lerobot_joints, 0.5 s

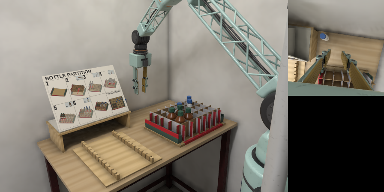R joints 6 44 82 0 48 -6, 945 -98 198, 9 -1 -100, 0 -100 1, 48. Torso joints 147. Camera -199 757 620, 75 -58 -31, -62 -78 -4
{"j1.pos": 6.1, "j2.pos": 44.3, "j3.pos": 82.3, "j4.pos": 0.0, "j5.pos": 48.3, "j6.pos": -6.3, "grip.pos": 28, "t1.pos": 147.0}

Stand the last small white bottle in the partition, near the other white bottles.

{"j1.pos": 1.2, "j2.pos": 49.7, "j3.pos": 72.3, "j4.pos": 0.4, "j5.pos": 51.2, "j6.pos": -1.5, "grip.pos": 28, "t1.pos": 147.0}
